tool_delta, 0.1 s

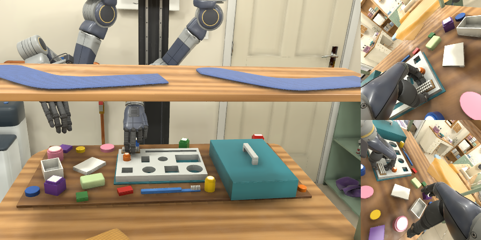R -355 390 976, 0 100 0, 67 0 -74, 96, tips 15 -12 123, 21 106 124, 4 106 125, -13 107 122, -28 104 102. L -144 490 1019, 1 100 1, -13 0 99, 24, tips 15 -24 124, 24 -63 126, 7 -63 126, -10 -43 56, -22 -42 51. Base. Camera 541, 1 35 93, 100 -4 0

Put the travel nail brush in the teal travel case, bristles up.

R500500500 L500500486500500500511t500503500i500492500m500492500r500502502l500501502 B500500500
